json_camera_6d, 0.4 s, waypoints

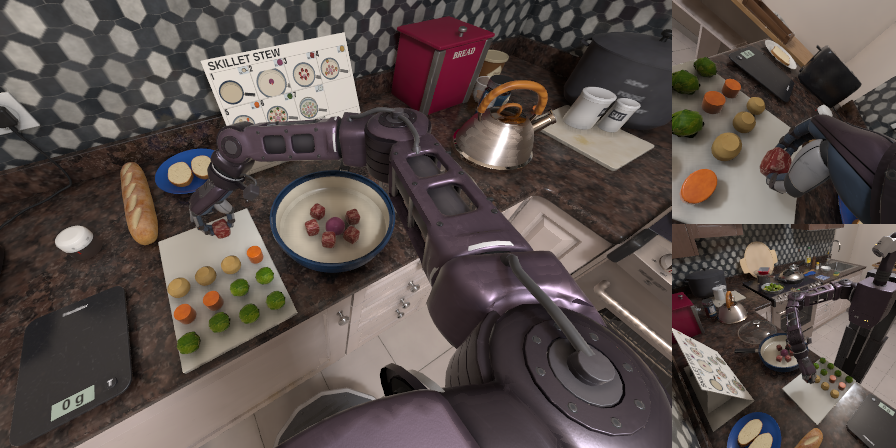R -249 5 572, 0 62 79, -93 28 -22, 26, tips 12 19 104, 20 57 106, 5 58 105, -8 34 51, -17 33 46. Base. Camera 541, 0 -62 -79
{"arm": {"position": [-0.249, 0.005, 0.572], "rotation": [0.355, 0.735, -0.577, -0.935, 0.281, -0.218], "gripper": 0.026, "thumb": [0.012, 0.019, 0.104], "index": [0.020, 0.057, 0.106], "middle": [0.005, 0.058, 0.105], "ring": [-0.008, 0.034, 0.051], "little": [-0.017, 0.033, 0.046]}, "base": [0.000, 0.000, 0.000]}

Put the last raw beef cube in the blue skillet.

{"arm": {"position": [-0.165, -0.039, 0.583], "rotation": [0.186, 0.773, -0.606, -0.982, 0.147, -0.115], "gripper": 0.011, "thumb": [0.013, 0.029, 0.102], "index": [0.019, 0.051, 0.104], "middle": [0.005, 0.055, 0.104], "ring": [-0.008, 0.033, 0.048], "little": [-0.017, 0.034, 0.044]}, "base": [0.000, 0.000, 0.000]}
